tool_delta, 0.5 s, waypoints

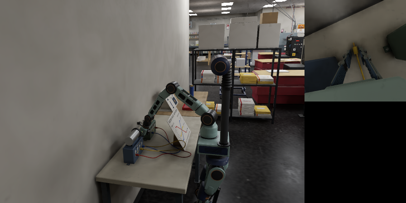R -158 935 1942, -38 91 16, 39 0 92, 30. Base. Camera 1819, -1 27 96, 100 4 0

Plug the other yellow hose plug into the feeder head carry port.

R499500502500500500491 B500500500
